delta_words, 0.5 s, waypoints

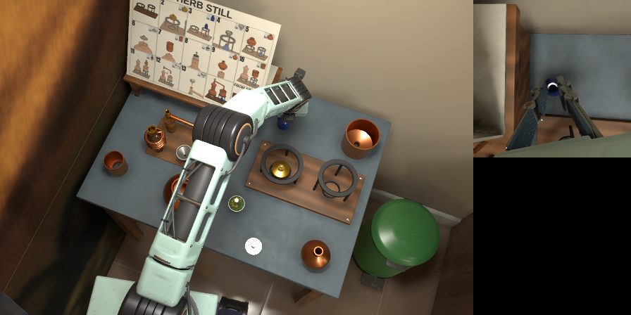R 149 1338 667, 2 96 29, 100 0 -7, 21. Base. Camera 1416, 0 93 36, 100 0 0

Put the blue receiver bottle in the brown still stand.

R right 75 up 128 near 109 cw 19 close 21
